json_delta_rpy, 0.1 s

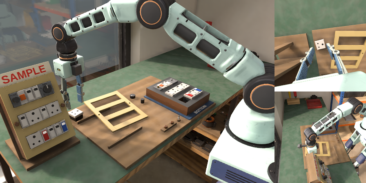R 669 117 100, 0 0 -100, -4 -100 0, 54. Base. Camera -5 668 611, 48 -73 -49, -83 -56 2

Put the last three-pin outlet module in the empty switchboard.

{"arm": {"position": {"x": 0.3, "y": -0.4, "z": -3.5}}}
